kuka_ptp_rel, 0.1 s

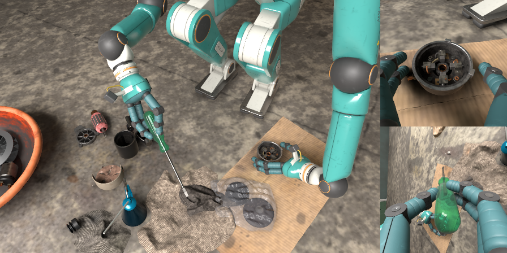R joints 42 11 -7 113 41 -67 107, 511 -4 281, 35 71 -61, 16 -69 -71, 13, tips 0 -15 145, 12 12 146, -12 17 146. L joints 48 27 1 27 78 -88 -70, 247 237 25, -36 -81 -47, -91 41 -1, 108, tips 0 63 146, 12 -62 147, -12 -62 147. Torso joints 18. Camera 828 325 846, -51 -36 -78, -54 84 -4

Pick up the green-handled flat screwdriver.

R: GRIP(0.0)
L: GRIP(84.7)
L: SET_thumb({thumb_x 0.0, thumb_y -4.0, thumb_z 0.0})
L: SET_index({index_x 0.0, index_y 4.3, index_z 0.0})
L: SET_middle({middle_x 0.0, middle_y 4.2, middle_z 0.0})
